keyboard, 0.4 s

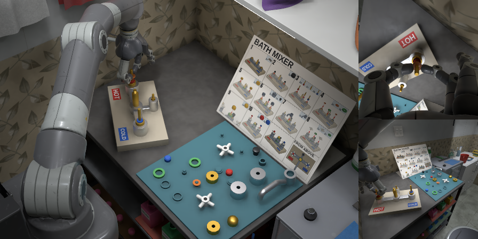R -161 1236 1462, 0 100 0, 38 0 92, 16, tips 0 -23 158, 30 101 174, 0 16 160, -30 101 174. Base. Camera 1343, 0 71 71, 100 0 0

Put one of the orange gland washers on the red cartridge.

> f16 x15
